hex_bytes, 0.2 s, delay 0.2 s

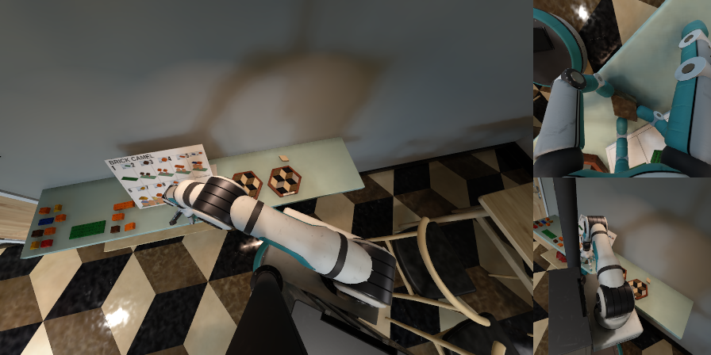R -364 924 228, 0 100 0, -8 0 100, 46, tips 0 -32 135, 107 -35 134, 18 24 132, -18 24 132, -106 -35 135. Base. Camera 936, 0 91 42, 100 0 0

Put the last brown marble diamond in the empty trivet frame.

7D17F08058017FFA56CED80080B7F47F0805808800800800800800800800800800800800800
